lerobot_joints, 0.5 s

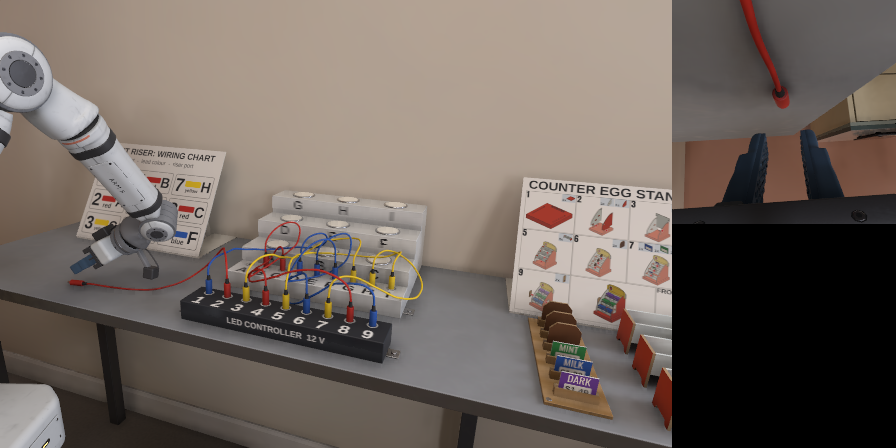R joints -66 28 115 61 72 38, 67 473 52, -83 17 -52, -20 -98 0, 25. Torso joints 314. Base. Camera 584 -418 427, 4 96 -29, 100 -3 3
{"j1.pos": -66.1, "j2.pos": 27.9, "j3.pos": 114.5, "j4.pos": 60.8, "j5.pos": 72.3, "j6.pos": 38.3, "grip.pos": 22, "t1.pos": 313.7, "forward.pos": 0.0, "left.pos": 0.0, "turn_left.pos": 0.0}

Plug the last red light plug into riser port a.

{"j1.pos": -67.3, "j2.pos": 29.2, "j3.pos": 114.5, "j4.pos": 60.9, "j5.pos": 71.0, "j6.pos": 37.4, "grip.pos": 22, "t1.pos": 313.7, "forward.pos": 0.0, "left.pos": 0.1, "turn_left.pos": 0.0}
